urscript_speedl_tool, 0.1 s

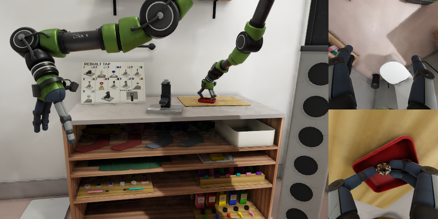R 292 332 1568, -2 100 2, 69 3 -72, 27, tips 0 -23 128, 12 20 130, -12 20 130. L -293 215 595, 0 100 0, 81 0 -58, 126, tips 0 75 145, 12 -74 147, -12 -74 147. Base. Camera 344, 0 24 97, 100 -1 0

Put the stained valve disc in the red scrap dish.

speedl(in_tool([0.001, -0.001, -0.049, 0.00, 0.00, 0.00]), a=5) # right
rq_move(197) # right
set_thumb([0.000, -0.009, -0.003]) # right
set_index([0.000, 0.000, 0.000]) # right
set_middle([0.000, 0.000, 0.000]) # right
speedl(in_tool([0.000, 0.000, 0.000, 0.00, 0.00, 0.00]), a=5) # left
rq_move(0) # left
set_thumb([0.000, 0.000, 0.000]) # left
set_index([0.000, 0.000, 0.000]) # left
set_middle([0.000, 0.000, 0.000]) # left
set_base([0.000, 0.000, 0.00])
